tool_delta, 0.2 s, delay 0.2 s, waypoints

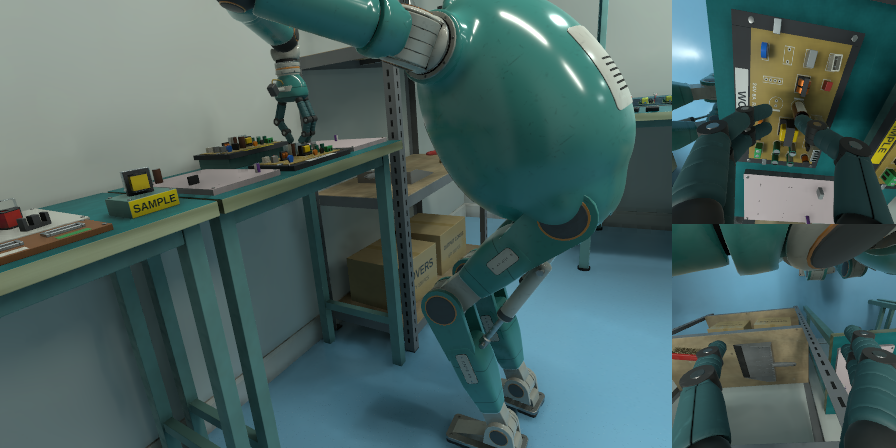R 370 -87 1343, 0 100 1, -62 1 -79, 126, tips 0 -75 146, 12 74 147, -12 74 147. L -109 84 1054, -1 100 1, -86 -1 51, 25, tips 0 21 145, 12 -21 146, -12 -21 147. Base. Camera 949, -4 29 96, 99 12 0

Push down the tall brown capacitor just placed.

R500501500499501500500 L500501510500500500501t500501500i500500500m500501500 B500500500
